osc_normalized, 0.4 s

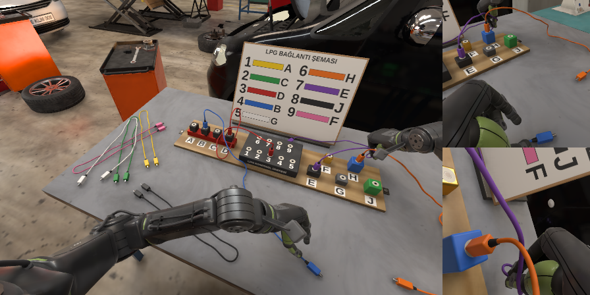R 667 -401 867, 14 -31 -94, 91 41 1, 0, tips 15 44 125, 17 53 126, 6 45 63, -10 43 56, -22 42 51. L 303 -132 889, -30 -48 -82, -85 52 1, 12, tips 15 -28 124, 15 -65 125, 6 -44 74, -10 -40 66, -21 -39 60. Base. Head 12 45. Camera 102 14 1378, 69 15 -71, 21 -98 0

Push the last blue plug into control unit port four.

[0.000, 0.000, 0.000, 0.000, 0.000, 0.000, 1.00, 0.000, 0.000, 0.000, 0.000, 0.000, 0.000, 0.000, 0.000, 0.000, 0.000, 0.000, 0.000, 0.000, 0.000, 0.000, -0.015, -0.022, -0.164, -0.009, 0.011, -0.019, 0.75, 0.000, 0.000, 0.000, 0.000, 0.000, 0.000, 0.000, 0.000, 0.000, 0.000, 0.000, 0.000, 0.000, 0.000, 0.000, 0.000, 0.000, 0.000, 0.000, 0.000]
